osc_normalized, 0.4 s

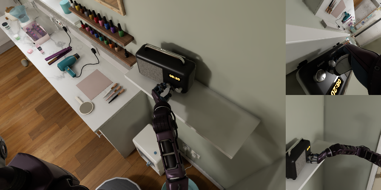R 605 -221 53, 99 -10 0, 9 94 -34, 20, tips 13 22 104, 20 54 105, 5 55 105, -9 34 55, -18 33 49. Camera 193 -436 711, 42 37 -83, 48 -86 -14

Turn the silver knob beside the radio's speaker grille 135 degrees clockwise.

[0.007, 0.004, 0.002, 0.000, 0.000, 0.000, 0.90, 0.000, 0.018, -0.007, 0.000, -0.011, -0.002, 0.000, -0.012, -0.005, 0.000, 0.000, -0.017, 0.000, 0.000, -0.020]
